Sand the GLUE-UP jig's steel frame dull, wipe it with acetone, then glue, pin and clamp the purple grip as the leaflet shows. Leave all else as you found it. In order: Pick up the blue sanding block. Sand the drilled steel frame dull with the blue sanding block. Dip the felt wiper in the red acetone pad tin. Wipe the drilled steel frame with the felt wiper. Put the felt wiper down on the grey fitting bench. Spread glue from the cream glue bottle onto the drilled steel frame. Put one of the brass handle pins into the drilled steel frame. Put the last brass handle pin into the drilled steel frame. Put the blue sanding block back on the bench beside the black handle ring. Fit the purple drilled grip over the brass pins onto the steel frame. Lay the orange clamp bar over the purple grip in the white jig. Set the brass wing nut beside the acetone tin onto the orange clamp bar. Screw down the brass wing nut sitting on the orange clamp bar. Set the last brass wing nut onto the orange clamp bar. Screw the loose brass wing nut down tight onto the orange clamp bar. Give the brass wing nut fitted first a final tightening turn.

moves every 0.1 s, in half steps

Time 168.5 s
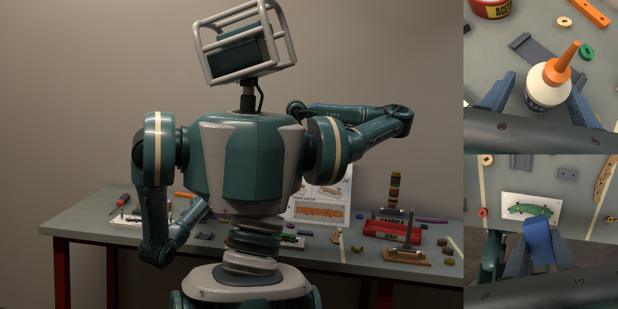C513 R553596603500600500598500518029e628544592 L479645646476564573595500532070e457634545

hold
hold
L500498500
L500496500500500500467
hold
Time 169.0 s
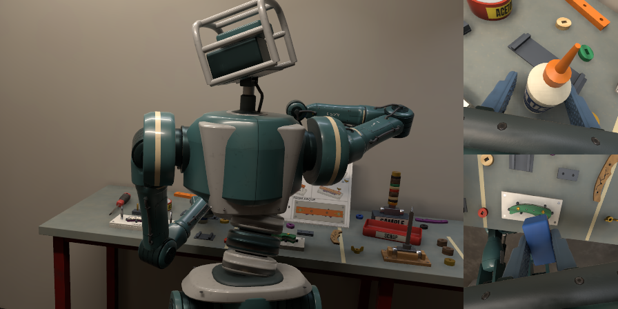C513 R553596603500600500598500518029e628544592 L479645646476564573595500531065e457634545

hold
hold
hold
hold
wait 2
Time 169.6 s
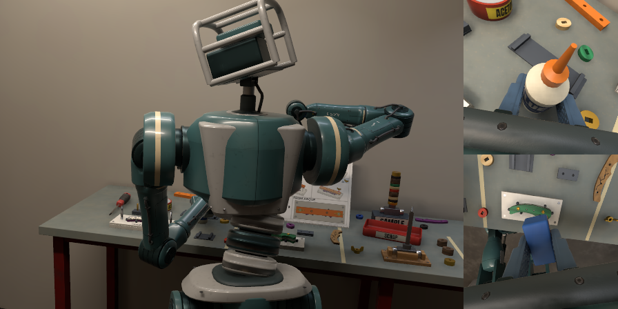C513 R553596603500600500598500518029e628544592 L479644646476564573595500531040e457634545

L498472500500502502500
L496446500500506506500
L488444495495522520500
L477458489492538536500
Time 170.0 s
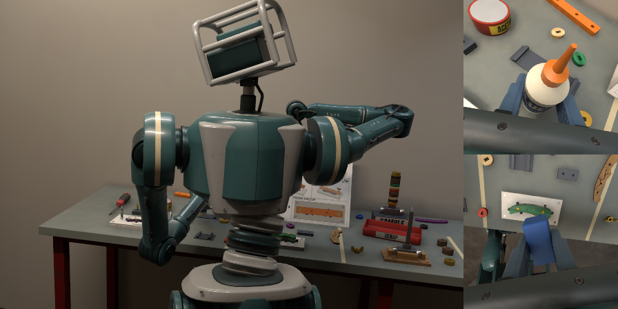C513 R553596603500600500598500518029e628544592 L478636646477564573597508524040e455633548

L469466486489550547500
L467472484489556555500
L465474484489558557500
L465474484489558557500e401466518
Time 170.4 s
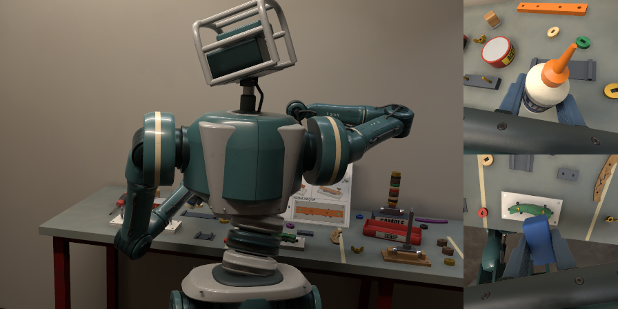C513 R553596603500600500598500518029e628544592 L471629642483563576587546482040e437630551

L465474484490558560500
L465474484491558558500
L465474484493558558500
L465476484495558558500
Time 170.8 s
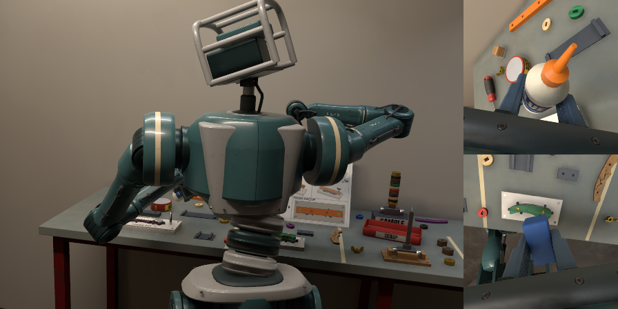C513 R553596603500600500598500518029e628544592 L463622639490562578543573447040e416620554

L463482484496558560500
L461486484498558560500
L461490482500558560500
L461494482501556558500
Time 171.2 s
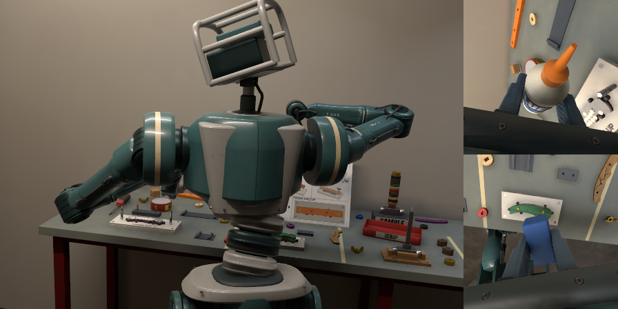C513 R553596603500600500598500518029e628544592 L454619635496561579480577440040e397605550

L461498482503556558500
L459500482502558560500
L459504480504558560500
L459506480505556558500
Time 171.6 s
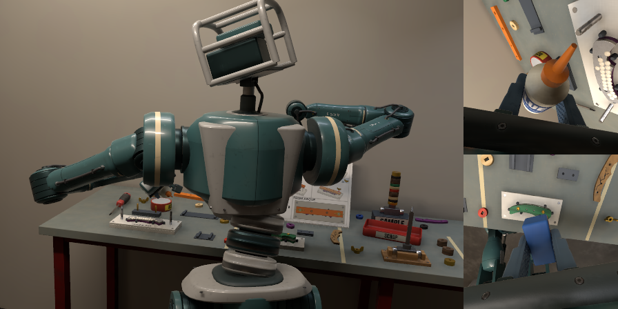C513 R553596603500600500598500518029e628544592 L445619631504560580426555462040e385589540

L457506481507556558500
L457508481507556558500
L457508479504558560500
L461508480505552554500
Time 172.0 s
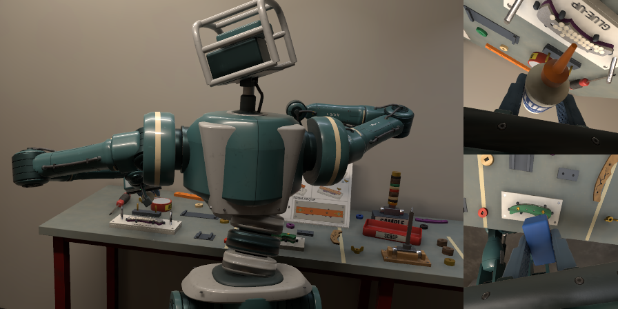C513 R553596603500600500598500518029e628544592 L436620627511561579401515503040e380575529

L477504489504532532500
hold
hold
L500498500500500502500
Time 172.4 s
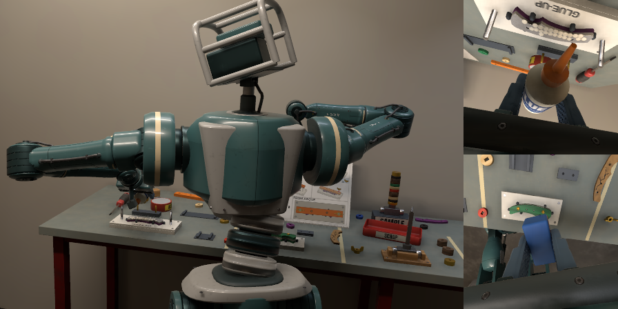C513 R553596603500600500598500518029e628544592 L433621625514562578401501517040e379572526

hold
L500500500
L504500504504500498504
L520496529524500495500e506536506
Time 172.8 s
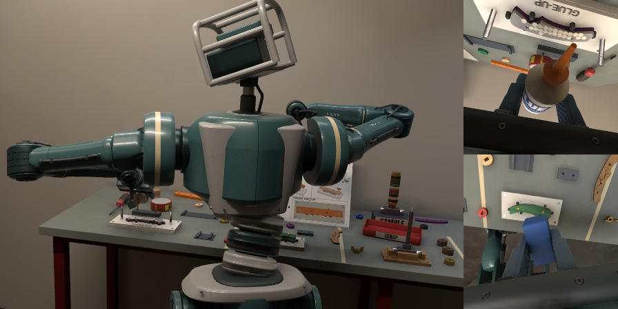C513 R553596603500600500598500518029e628544592 L433621625514561578401500517040e379572526

L539490554547500491500e519582513
L548488563557498487500e538622506
L548484563561498488500e566654494
L541490557557498489500e593660482
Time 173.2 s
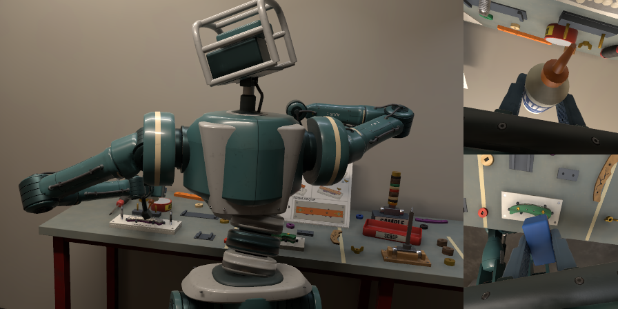C513 R553596603500600500598500518029e628544592 L443618639517524596402500518040e388597528

L533502548551498491500
L522520527532498496500
L508534506510498499500
L502528500
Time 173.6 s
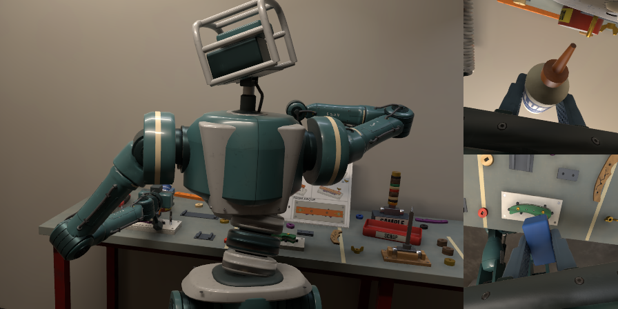C513 R553596603500600500598500518029e628544592 L448622645517500599401500517040e407621523

L500520500
L500512502
hold
hold
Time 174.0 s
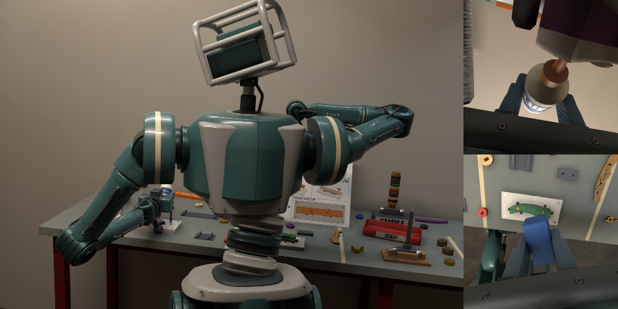C513 R553596603500600500598500518029e628544592 L448625645517500599401500517040e410623522

hold
L500504498
hold
L500502500
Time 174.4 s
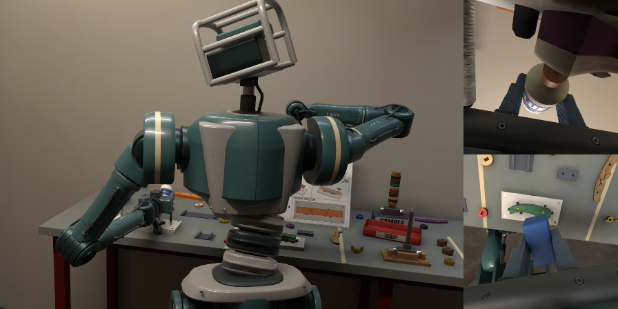C513 R553596603500600500598500518029e628544592 L448626645517500599401500517040e411623521

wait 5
L500498500
hold
hold
hold
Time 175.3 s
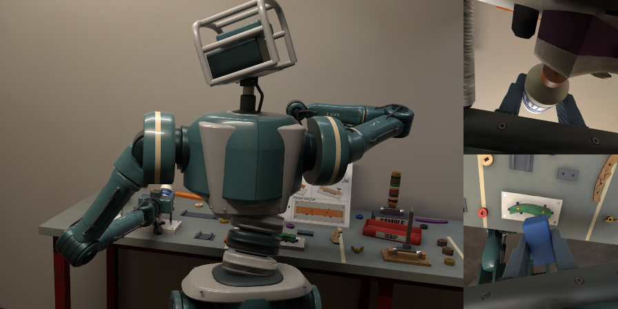C513 R553596603500600500598500518029e628544592 L448626645517500599401500517040e411623521

L506500498
L510500497
L508500492
L507502490
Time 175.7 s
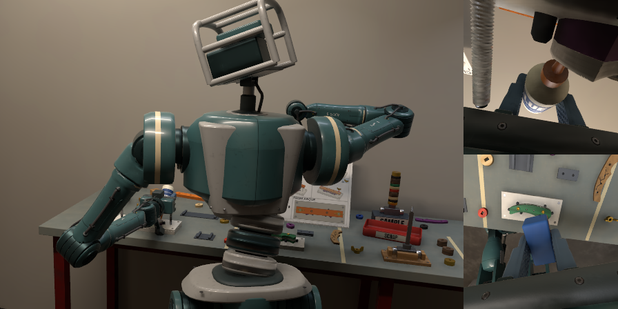C513 R553596603500600500598500518029e628544592 L449626644517500599401500517040e411623521

L503500490
L499500488
L497498488
L497494490
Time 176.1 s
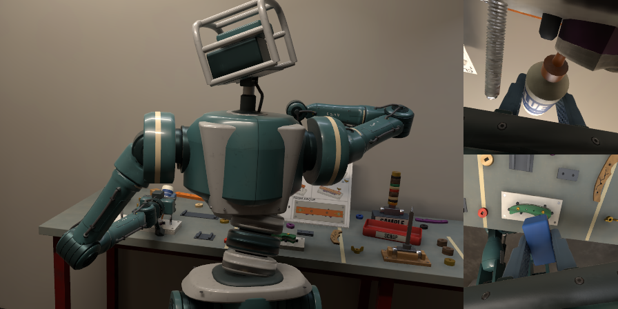C513 R553596603500600500598500518029e628544592 L450626642517500599401500517040e412624519

L496486494
L498482496
L498488498
hold
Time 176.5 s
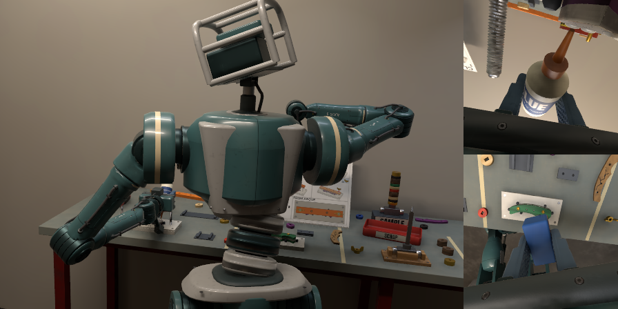C513 R553596603500600500598500518029e627544592 L449623642517500599401500517040e408621519

hold
hold
L494494496
L489492491
L492500492
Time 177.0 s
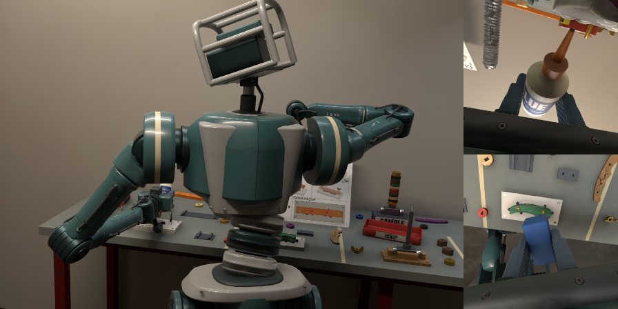C513 R553596603500600500598500518029e628544592 L448622641517500599401500517040e407620519

L496510496
L498510500
hold
hold
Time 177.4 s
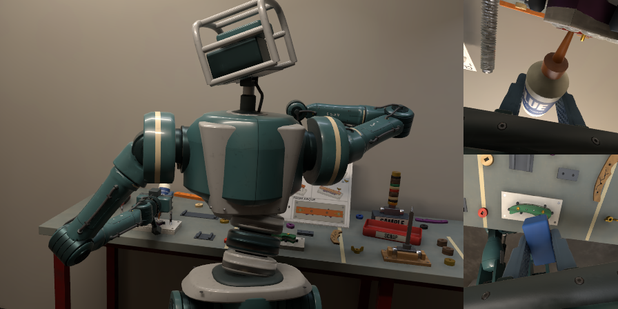C513 R553596603500600500598500518029e628544592 L447623640517500599401500517040e408621517

hold
L502504500
hold
L500504500
hold
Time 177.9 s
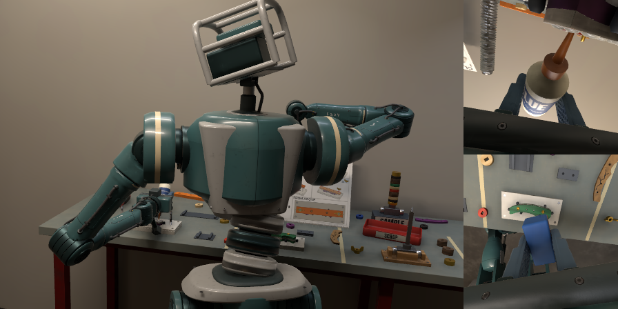C513 R553596603500600500598500518029e628544592 L448624640517500599401500517040e408621518

hold
L506504496
L510502495
L508502492
L505500490
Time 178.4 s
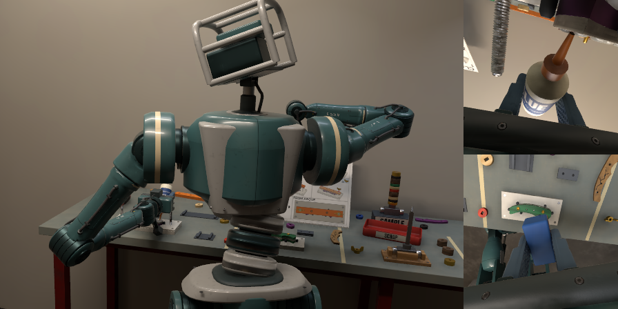C513 R553596603500600500598500518029e628544592 L449624639517501599401500517040e409621517

L501500488
L497500488
L498494492
L500488496
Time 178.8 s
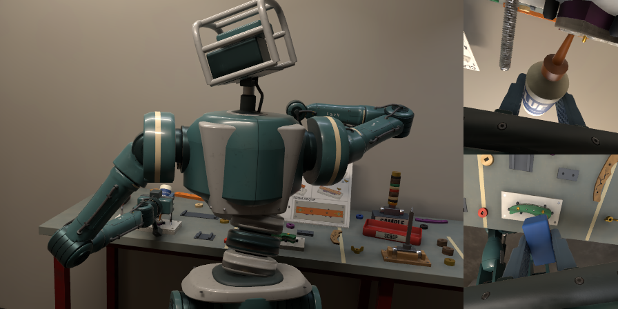C513 R553596603500600500598500518029e628544592 L449624637517501599401500517040e408621515

L500484500
L500484502
hold
L500496500
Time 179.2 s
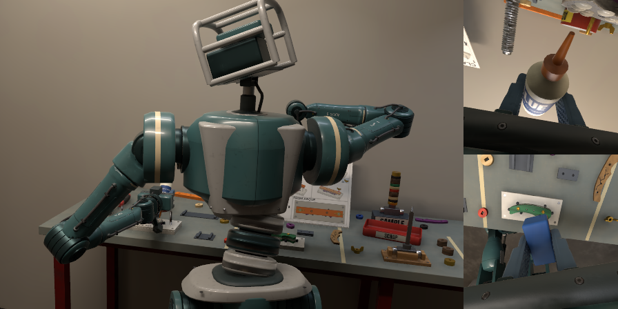C513 R553596603500600500598500518029e628544592 L449621637517500599401500517040e406619516

hold
hold
L500500500500500500507
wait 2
Le485488509
Le469476518
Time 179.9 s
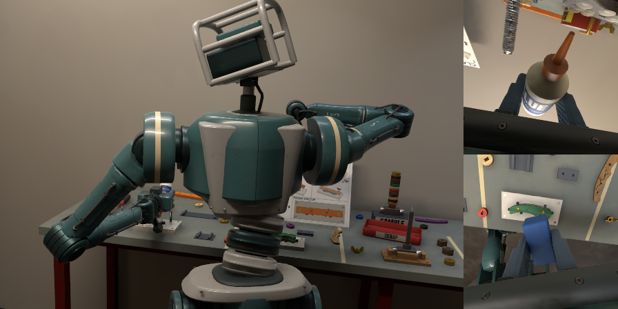C513 R553596603500600500598500518029e628544592 L449621637517500599401500517040e405618517

L500500500e463468524
Le464466528
Le466464528
L500502500e468464530
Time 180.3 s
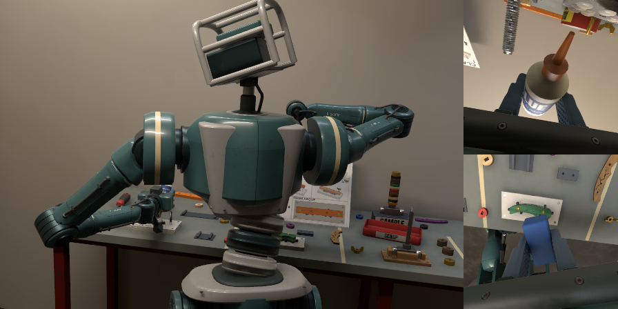C513 R553596603500600500598500518029e628544592 L449620637517500599401500517040e397611522

Le470464530
Le474464531
L502500498e478466531
L502500498498500500500e480466529
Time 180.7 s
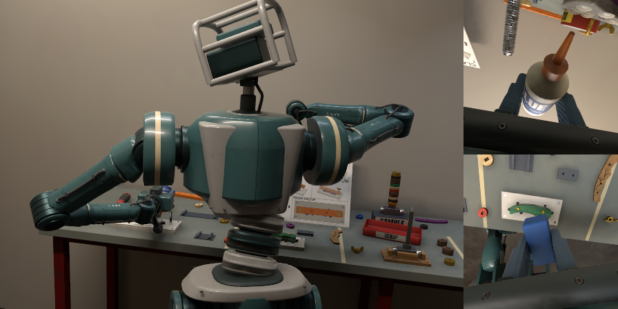C513 R553596603500600500598500518029e627544592 L449620637517500599401500517040e391603529

L500488500e480466525
L500460500
L502450502497498490500
L510462505492492469500
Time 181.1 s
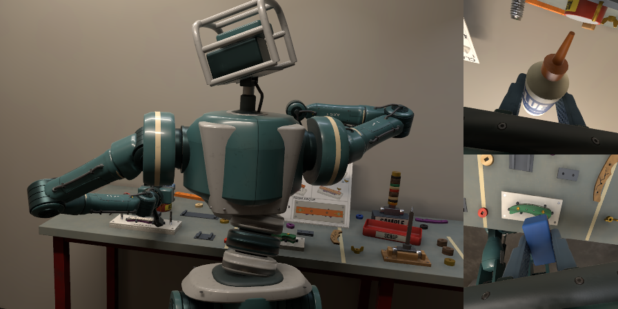C513 R553596603500600500598500518029e627544592 L449614637516501599401504516040e388597533

L516484507489484449500
L521504509484478431500
L525514512483476421500
L527520510481474417500
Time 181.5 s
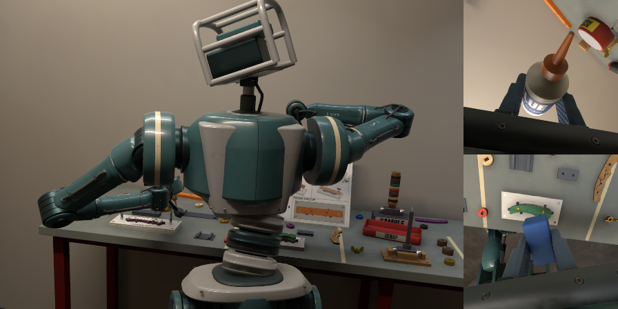C513 R553596603500600500598500518029e628544592 L454613639503507600414552499040e395607537

L527522510481474417500
L529522510483474417500e563558518
L528522508485472419500e567554514
L528520508487470419500e578556509
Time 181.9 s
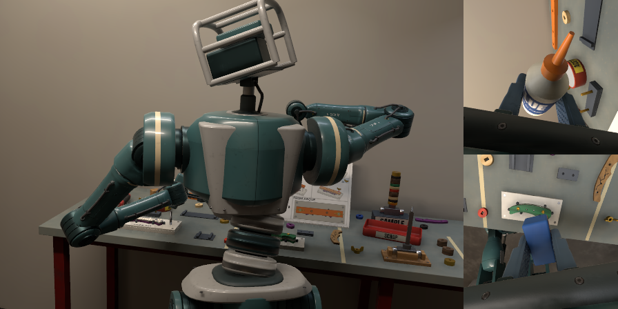C513 R553596603500600500598500518029e627544592 L460619641491522597465591476040e409620540

L527520510491466419500e588554505
L527520510493462419500
L528522508495460420500
L528522508497458424500
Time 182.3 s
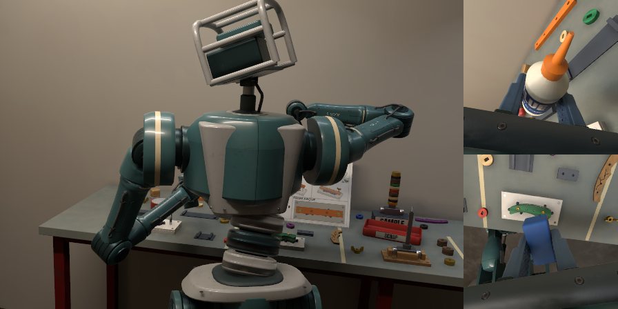C513 R553596603500600500598500518029e627544592 L466624643482536592533590471040e430631540

L528520508498456426500
L528518508498454426500
L528520508498452426500e589506511
L528522506498450428500e552496527
